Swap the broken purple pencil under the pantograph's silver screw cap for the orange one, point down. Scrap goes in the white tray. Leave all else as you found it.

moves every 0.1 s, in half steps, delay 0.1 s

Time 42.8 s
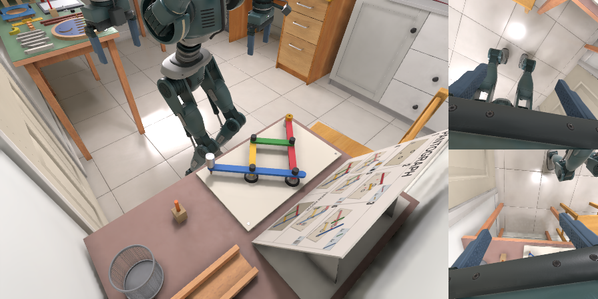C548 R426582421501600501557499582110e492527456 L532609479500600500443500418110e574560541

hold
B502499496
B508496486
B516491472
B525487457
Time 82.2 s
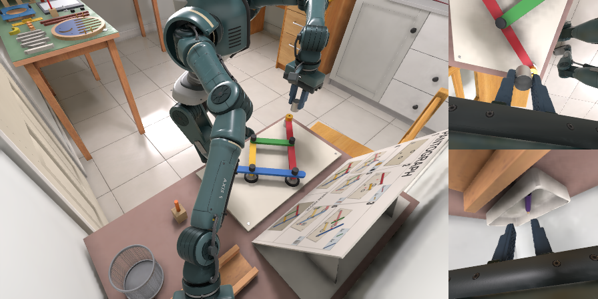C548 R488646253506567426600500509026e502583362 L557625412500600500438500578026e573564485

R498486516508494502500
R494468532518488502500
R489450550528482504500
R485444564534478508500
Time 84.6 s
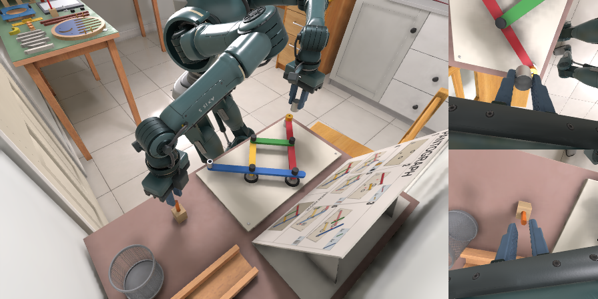C548 R466635333500600500542500591020e518552378 L557625412500600500438500578026e573564485

R502528502
R500524500
R500514500
hold
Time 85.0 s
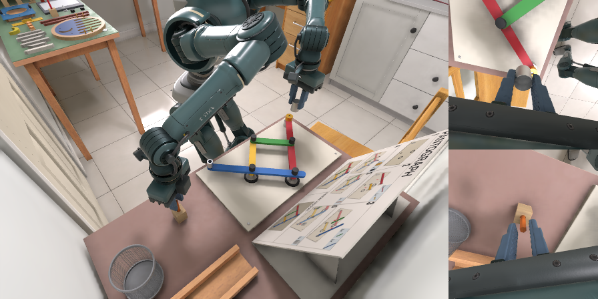C548 R466641333500600500537500593020e518554377 L557625412500600500438500578026e573564485

hold
R500500500500498500487
hold
hold
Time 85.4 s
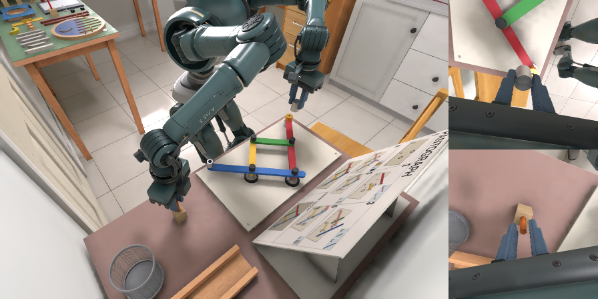C548 R466641333500600500537500593010e518554377 L557625412500600500438500578026e573564485

hold
hold
R500500500500502500497
hold
hold
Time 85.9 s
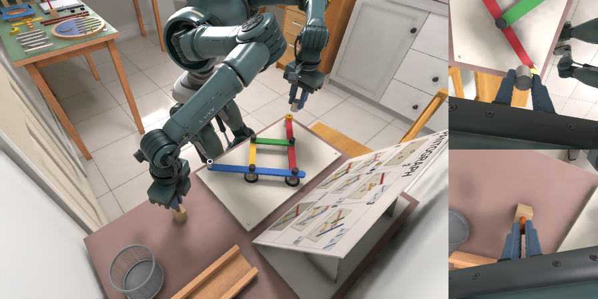C548 R466641333500600500537500593008e518554377 L557625412500600500438500578026e573564485

R500478500 L516500498
R500456500 L532500496
R500438502 L544500496
R500434504500498500500 L546500496
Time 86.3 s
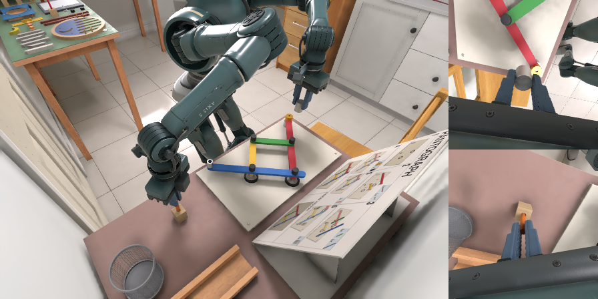C548 R466631333500600500537500593008e519551379 L564625411500600500438500578026e573565485

R504432510500496500500 L548500493
R512436522500494500500e512462536 L546500494
R529454548500486500500 L542500494
R543474572500480500500 L534500496
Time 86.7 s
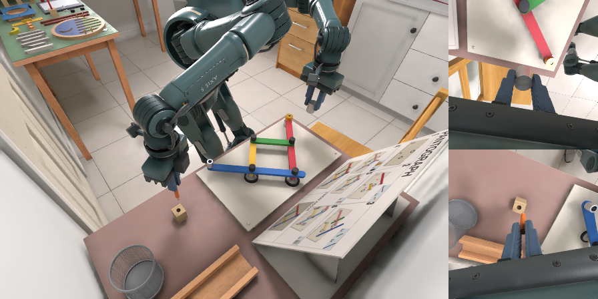C548 R469621338500600500532500595008e522544387 L572625410500600500438500578026e573567485

R553490593500474500500 L520500498
R559498601500470500500
R557502599500472500500e545480602
R551502587500476500500
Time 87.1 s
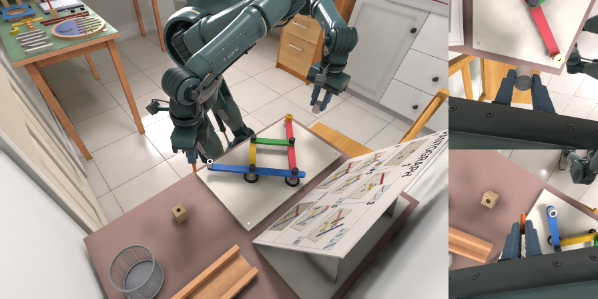C548 R481619358500600499513501599008e532539407 L575625410500600500438500578026e573567485

R539502566502482500500
R526502544502486500500
R512502522
hold
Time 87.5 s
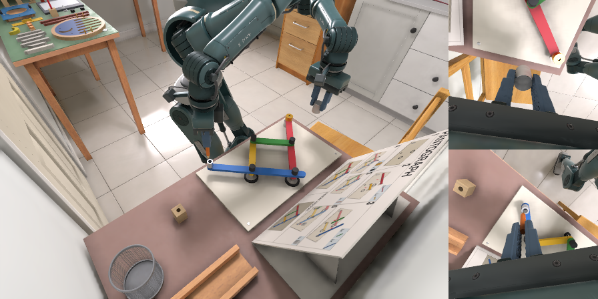C548 R487620368500600499503501600008e536539418 L575625410500600500438500578026e573567485

R500500500
hold
R500502500
R502512500502500500500
R504524498
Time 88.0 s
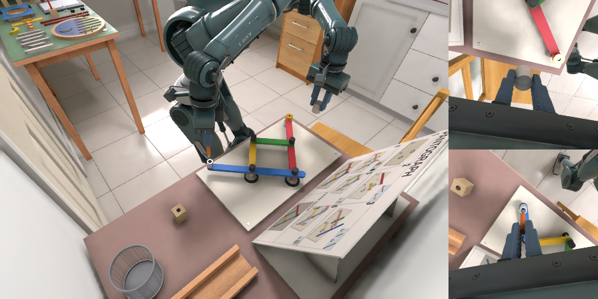C548 R487621369500600500503500600008e536539418 L575625410500600500438500578026e573567485

R504528498
R502526500
R500526500
R500526500
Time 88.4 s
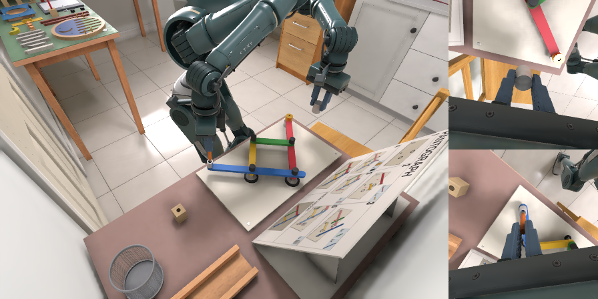C548 R487626368500600501503499600008e537542415 L575625410500600500438500578026e573567485

R500526500
R500526500e498504488
R500524500
R500524500
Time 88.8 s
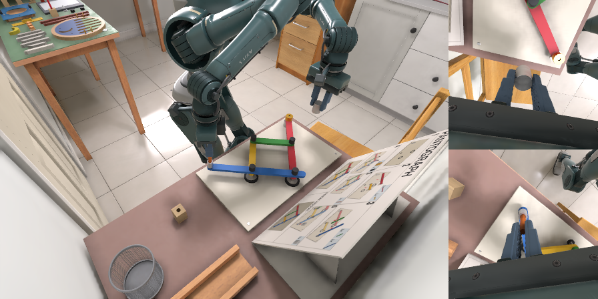C548 R487632368500600501503499600008e537543413 L575625410500600500438500578026e573567485

R500526500
R500526500
R500524500
R500522500
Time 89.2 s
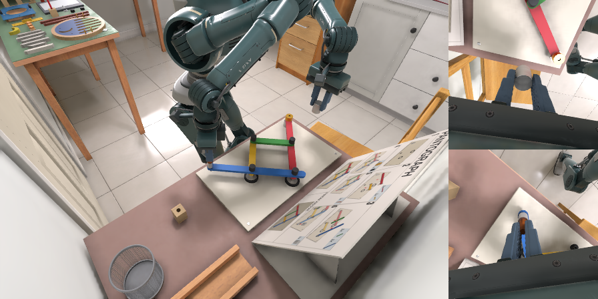C548 R487637368500600501503499600008e538546410 L575625409500600500438500578026e573567485

R500514500
hold
hold
hold
R500500500500500500518
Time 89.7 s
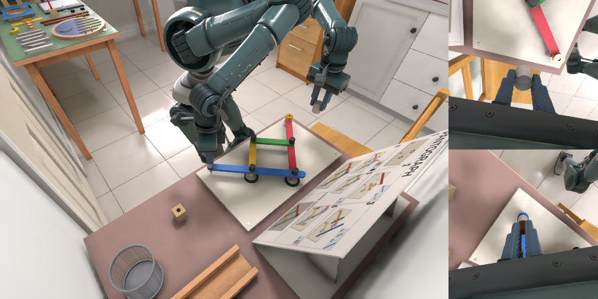C548 R487639368500600500503500600008e538546409 L575625410500600500438500578026e573567485

hold
hold
hold
hold
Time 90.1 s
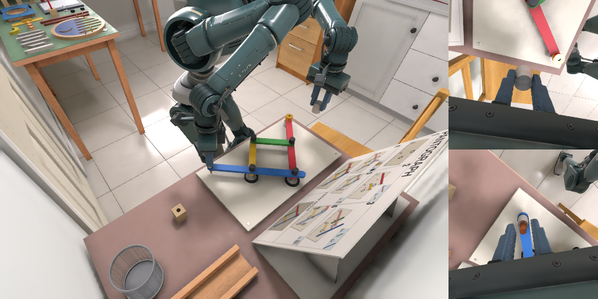C548 R487639368500600500503500600026e538546409 L575625410500600500438500578026e573567485

hold
R500488500
R500464500
R500448500
R500448500
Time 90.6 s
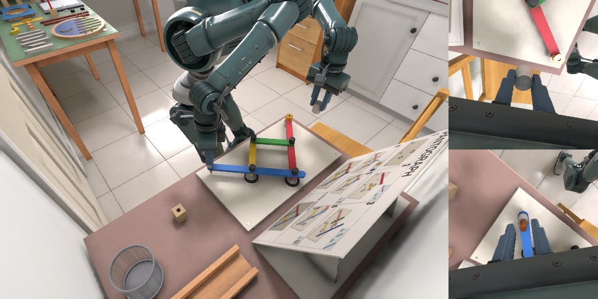C548 R487634368500600500503500600026e538544412 L575625409500600500438500578026e573567485

R500462500
R500482500
hold
hold
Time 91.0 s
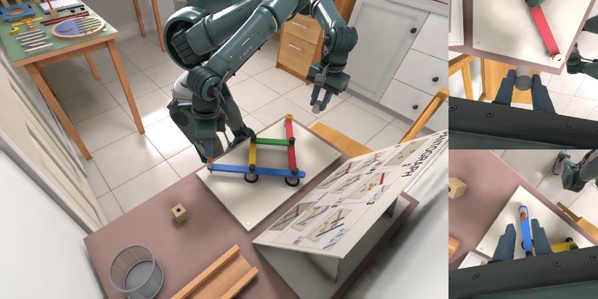C548 R487628368500600500503500600026e537542415 L575625409500600500438500578026e573567485

B500500499
B500500494
B499499484
B499498471
B499497459
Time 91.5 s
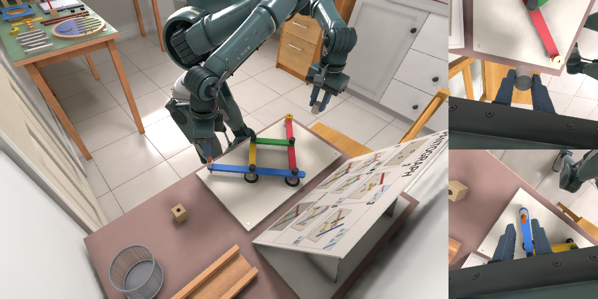C548 R483628368500600500506500600026e534542412 L572625407500600500440500580026e572567481

B499496448
B498496439
B498495431
B498495426
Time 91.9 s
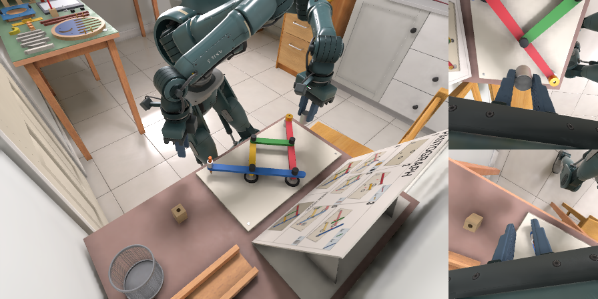C548 R463628369500600501522500598026e518542404 L556625393500600500454500589026e568567465

B498495421
B498495419
B498494419
B498494422
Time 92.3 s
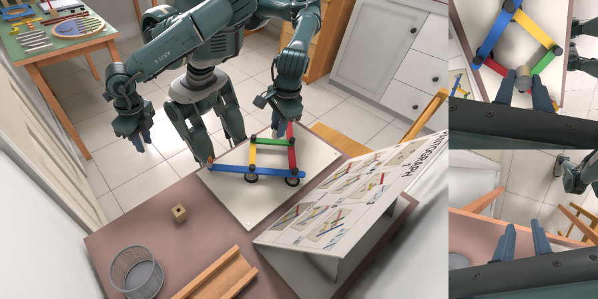C548 R433628376500600500543500590026e495542397 L530625378500600500475500597026e557567445

B498495426
B498496430
B498496436
B498496445
